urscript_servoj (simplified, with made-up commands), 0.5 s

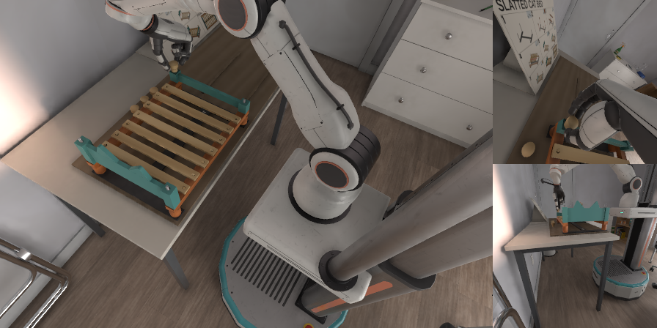R joints 4 45 73 -63 84 86, 722 -173 938, 0 1 -100, -14 -99 -1, 34, tips 21 38 177, 33 92 178, 8 93 178, -14 58 86, -31 58 77. Torso joints 542. Base. Camera 81 421 1617, 24 -48 -84, -83 -55 8
servoj([0.0628, 0.7808, 1.2673, -1.0979, 1.4670, 1.4992])
rq_move(191)
set_thumb([0.021, 0.038, 0.177])
set_index([0.033, 0.092, 0.178])
set_middle([0.008, 0.093, 0.178])
set_ring([-0.014, 0.058, 0.086])
set_little([-0.031, 0.058, 0.077])
set_torso([0.542])
set_base([0.000, 0.000, 0.0000])

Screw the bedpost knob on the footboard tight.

servoj([0.1581, 0.5216, 1.7015, -0.9742, 0.6157, 1.1528])
rq_move(212)
set_thumb([0.021, 0.044, 0.177])
set_index([0.033, 0.089, 0.178])
set_middle([0.009, 0.089, 0.178])
set_ring([-0.014, 0.057, 0.094])
set_little([-0.030, 0.056, 0.084])
set_base([0.000, 0.000, 0.0003])
